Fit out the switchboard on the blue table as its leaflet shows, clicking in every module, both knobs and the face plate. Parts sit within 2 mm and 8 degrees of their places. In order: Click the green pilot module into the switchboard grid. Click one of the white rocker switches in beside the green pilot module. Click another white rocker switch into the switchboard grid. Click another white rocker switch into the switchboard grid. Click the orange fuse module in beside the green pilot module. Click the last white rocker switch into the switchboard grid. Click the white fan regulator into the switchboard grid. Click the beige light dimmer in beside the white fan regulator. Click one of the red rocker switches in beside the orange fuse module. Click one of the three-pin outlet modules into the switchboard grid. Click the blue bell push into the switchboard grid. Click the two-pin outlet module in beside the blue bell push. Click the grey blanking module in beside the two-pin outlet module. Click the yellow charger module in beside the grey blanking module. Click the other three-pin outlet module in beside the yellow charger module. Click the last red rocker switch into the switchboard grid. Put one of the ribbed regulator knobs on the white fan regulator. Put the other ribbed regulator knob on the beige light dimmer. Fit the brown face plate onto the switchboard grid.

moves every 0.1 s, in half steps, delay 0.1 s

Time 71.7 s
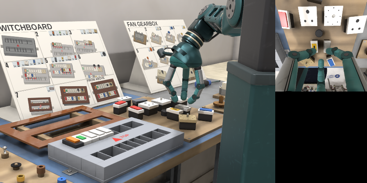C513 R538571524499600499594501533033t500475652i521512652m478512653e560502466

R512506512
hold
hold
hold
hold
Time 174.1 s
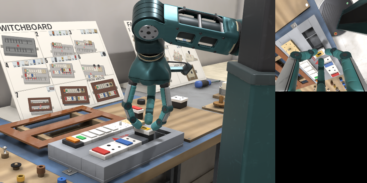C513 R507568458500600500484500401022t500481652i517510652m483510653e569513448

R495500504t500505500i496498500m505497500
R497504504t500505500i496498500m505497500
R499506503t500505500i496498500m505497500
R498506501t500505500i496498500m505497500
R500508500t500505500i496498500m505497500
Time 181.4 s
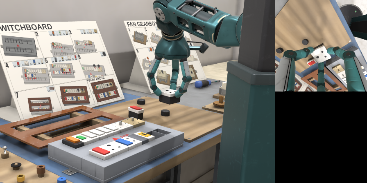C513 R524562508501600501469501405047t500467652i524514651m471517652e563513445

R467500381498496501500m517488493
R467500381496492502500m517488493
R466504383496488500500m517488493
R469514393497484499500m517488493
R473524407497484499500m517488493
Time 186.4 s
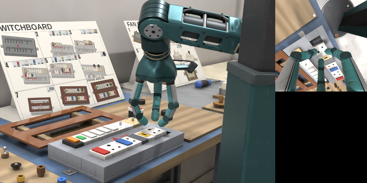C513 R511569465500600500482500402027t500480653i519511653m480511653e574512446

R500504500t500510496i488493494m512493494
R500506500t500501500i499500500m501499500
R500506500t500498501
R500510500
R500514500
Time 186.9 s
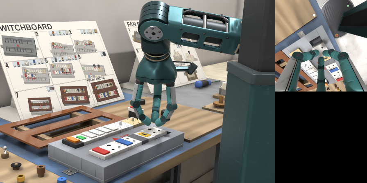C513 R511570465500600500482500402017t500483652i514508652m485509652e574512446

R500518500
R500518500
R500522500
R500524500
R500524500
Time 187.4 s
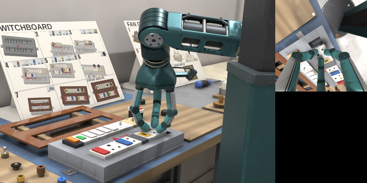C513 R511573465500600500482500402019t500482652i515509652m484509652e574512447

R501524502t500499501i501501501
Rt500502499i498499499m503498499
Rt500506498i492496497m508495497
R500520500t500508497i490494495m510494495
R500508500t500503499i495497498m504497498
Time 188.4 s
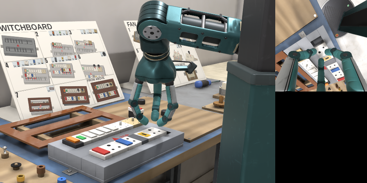C513 R511568467500600500481500402031t500475652i520511651m480511652e573513446

R481498600500514500500
R479500619500514500500
R477500628502510499500
R477502628502506499500
R479516619
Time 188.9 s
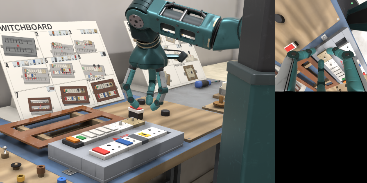C513 R507566492500600499470499404037t500473652i523513652m477513652e561513447

R483530603503498501500
R487530575
R491520546
R496508520503498501500
R498502505
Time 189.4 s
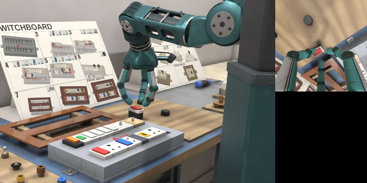C513 R503571516500600499470499404037t500473652i523513652m477513652e549512458

hold
hold
hold
R500510500
R502520499
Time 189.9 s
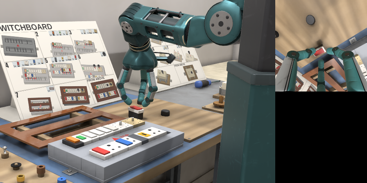C513 R503571516500600500471500404037t500473652i523513652m477513652e549512457

R502526499500498500500
R502526499t500503500i498499500m502499500
R500522500t500505500i496498500m504498500
R500514500t500505500
Rt500505500i496498500m504498500
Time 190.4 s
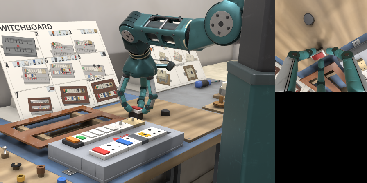C513 R503577516500600500472500404033t500476652i521512652m478512652e549512458

Rt500504500i496498500m504498500
R500500500t500502499i498499499m503498499
Rt500506497i492496496m509495496
Rt500511495i487492493m515492492
Rt500512494i486492492m516491491
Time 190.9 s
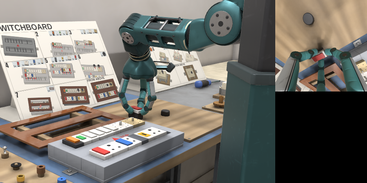C513 R503578516500600500472500404025t500480652i517510652m482511652e549512458

R500498500t500508496i491495496m511493494
R500486500i493496497m510494495
R500470500
R500450500
R502438495
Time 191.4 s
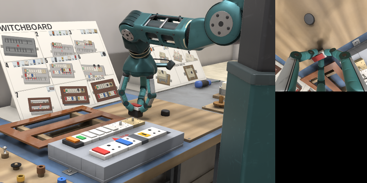C513 R503575516500600500472500404023t500480652i516509651m482510652e549512457

R506442484
R513456467499502498500t500509496i491495495m512493494
R521476443t500510496i489494495m513492493
R528492420t500512495i488493494m515491492
R535500406m515491492
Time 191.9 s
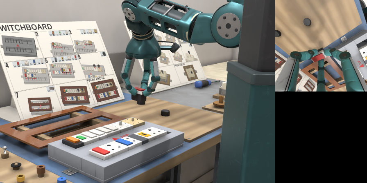C513 R505563510500600500471500404023t500481652i516509651m482510652e553513453

R536500399500498500500m515490492
R537500398498494501500t500511495m515490492
R536502399498490501500
R533514407497488499500m514490492
R528524420497488499500m514490492
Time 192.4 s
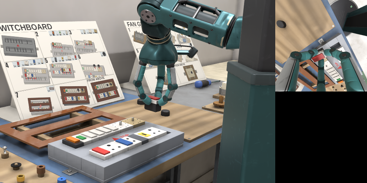C513 R514563484500600501475501403022t500481652i516509651m482510652e571513443

R521524441497490499500m514490492
R513516463498492501500m514490492
R506508484i489493494m514490492
Rt500507497i494496497m510493495
Rm509493495
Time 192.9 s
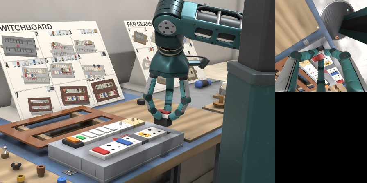C513 R519567471500600500482500402022t500481652i516509651m482510652e581511444

Rm510492495
Rm509492495
Rm509492495
Rm509492495
Rm509492495
Rm509492495
Rm509492495
R500502500m509492495
R500506500501496502500m509492495
R501512497504496503500m509492495
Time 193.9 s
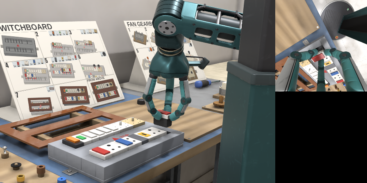C513 R519567471500600500483500401023t500480652i516509651m482510652e582511444

R502518499504496503500m509492495
R502522499501498502500m509491495
R500520500m509491494
R500516500i494496497m509491494
R498512501i494496497m509491494
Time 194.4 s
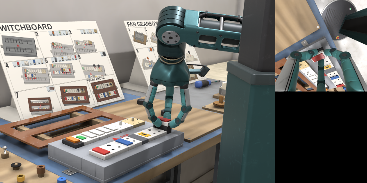C513 R519572470498600501485501401023t500480652i516509651m482510652e583511444

R500510500i494496497m509491495
R500506500i494496497m509491495
Rt500509496i492495496m510490494
Rt500511495i490494495m512489493
Rt500512494i489493494m513489492
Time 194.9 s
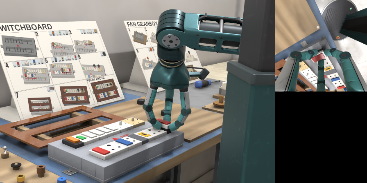C513 R519573471498600501485501401023t500481652i516509651m482510651e583511444

Rt500509496i492494496m510491494
Rt500503499i497498499m504497498
Rt500499500i501500500m499500500
Rt500498500i501501500m499501500
Rt500498500i502501500m499501500
Rt500498500i502501500m498501500
Ri502501500
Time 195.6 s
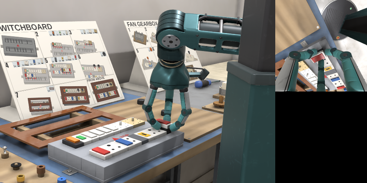C513 R519573471498600501485501401027t500478652i518510651m481511651e583511444

Rt500499500
R500498500m498501500
R500484500
R500472500t500501500i500500501m499500501
R498472501499500498500t500503500i498499501m502499501
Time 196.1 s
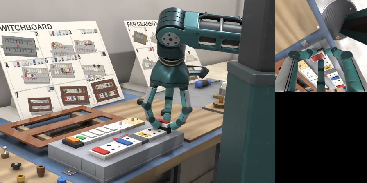C513 R519571471498600501485501401030t500477652i519511651m479512651e583511444

R495482503497500495500t500503501m502499501
R494490505t500503501i497498501m503498501
R494494505t500504500i496498500m504498500
R495498504t500505500i496497500m504498500
R495500503t500505500i495497500m505497500
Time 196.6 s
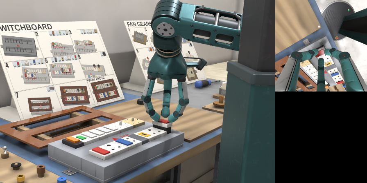C513 R518568471500600500485500401021t500482652i516509653m483510652e580511444

R495502503t500505500i496497500
R497504504t500505500i495497500m505497500
R499506503t500505500i495497500m505497500
R498506501t500505500i495497500m505497500
R498510501t500505500i495497500m501500500
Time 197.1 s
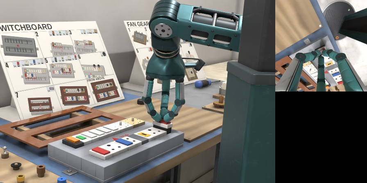C513 R517568472500600500485500401006t500490653i509505653m488507653e579511444

R500516500t500505500i495497500m500500499
R500518500t500508495i489493493m514492492
R498518501t500519488i476486481m527485482
R499524503t500521486i473485478m527484481
R499530503t500521487m525485481
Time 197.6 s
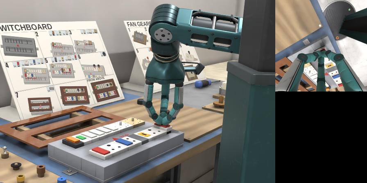C513 R517572472500600500485500401000t500494652i505503652m494503651e579511444

R498526501t500522486i473484478m526485480
Rt500522486i472484477m526485479
Rt500523485i471484476m527484478
Ri471483475m528484477
R498518501
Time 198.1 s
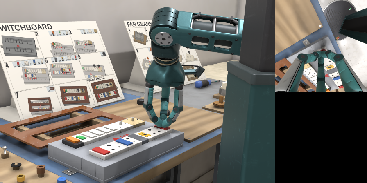C513 R517573472500600501485501401000t500494652i505503652m494503651e579511444

R498506501t500514490i480489484m519489485
R497490504t500495498i500500496m499500497
R500470509500502500500t500482500i515509500m485509501
R502456517500504500500t500482501i516509501m484509502
R507466537500506500500t500487502i514508503
R507486561500510500500t500495501
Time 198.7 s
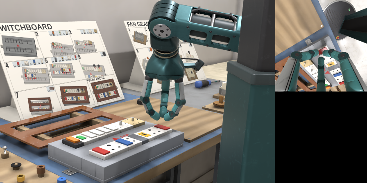C513 R517568474500600500483500401022t500479651i515509651m484509651e579512443

R509498589500512500500
R511502606500510500500
R512500616
R512500618
R514500617504498498500
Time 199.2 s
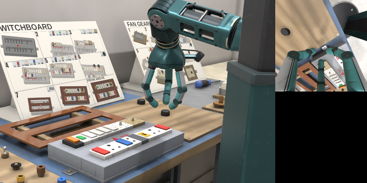C513 R520566496500600499476499403035t500474652i522513653m478513652e569513442

R515502615504494498500
R513516605502492499500
R509530593503492501500
R505530566503492501500
R504518540502494499500
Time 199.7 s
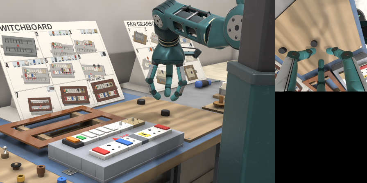C513 R523569524500600499480499402035t500474652i522513653m478513652e557513453

R502508517
hold
hold
hold
hold
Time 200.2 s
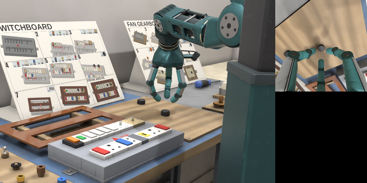C513 R524571529501600500483500402035t500474652i522513653m478513652e556512456

R500512500501500502500
R502522499
R501532497
R500536500
R500536500
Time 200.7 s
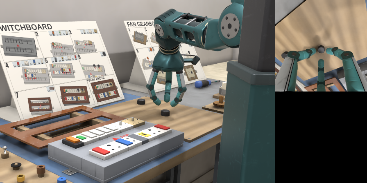C513 R524575529500600500483500402035t500474652i522513653m478513652e556513456

R500530500t500503500i497498500m502499500
R500520500t500505500i495497500m504498500
R500512500
R500506500t500505500i495497500m504498500
Rt500505500i495497500m504498500
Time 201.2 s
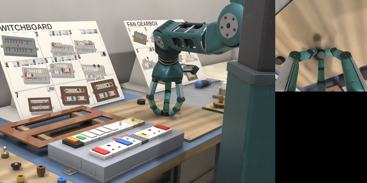C513 R524582529500600500483500402027t500479652i518511653m481511652e556512457

Rt500499500i499500500m502499500
Rt500504498i493496496m506497497
Rt500509495i487493492m512493493
Rt500514494i483490491m516491491
R500498500i485491491
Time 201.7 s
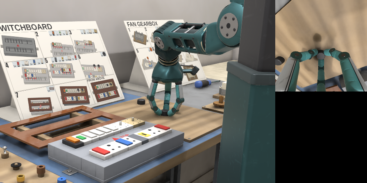C513 R524582529500600500483500402021t500481652i515509652m483510652e555512457

R500486500i485492492
R499470498
R493450490
R486434476498502501500
R473424453498504501500
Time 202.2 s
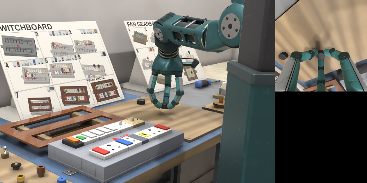C513 R522573527499600500482500402020t500481652i515509652m483510652e556513455

R460426430500504500500
R448452410499504498500
R440482398
R437500393
R437502393498500501500
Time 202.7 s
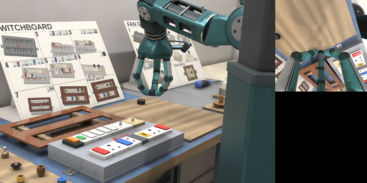C513 R509562504500600501480501402020t500481652i515509652m483510652e559513449

R437502393498498501500
R438504394498496501500
R442518403498496501500
R451532417498496501500
R464532440
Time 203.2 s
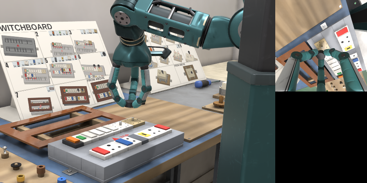C513 R496565481500600501482501402020t500481652i515509652m483510652e557513448

R477520462
R490508483
Rm515490491
Rm515490491
R500500500m515490491
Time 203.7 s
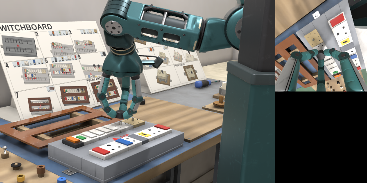C513 R492568474500600500483500402020t500481652i515509652m483510652e554513448

Rt500512494m515490492
Rm515490492
Ri486492493m515490492
Rm515490491
Rm515490491
